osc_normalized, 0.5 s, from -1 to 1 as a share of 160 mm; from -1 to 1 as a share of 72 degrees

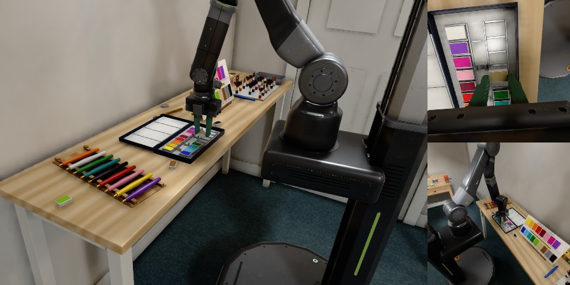R 403 -71 45, -1 -5 -100, -99 13 0, 31. Base. Camera 98 857 497, 24 -86 -45, -95 -31 7

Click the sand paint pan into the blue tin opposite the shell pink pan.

[0.003, -0.005, -0.009, 0.000, 0.000, 0.000, 0.99, 0.000, 0.000, 0.000]
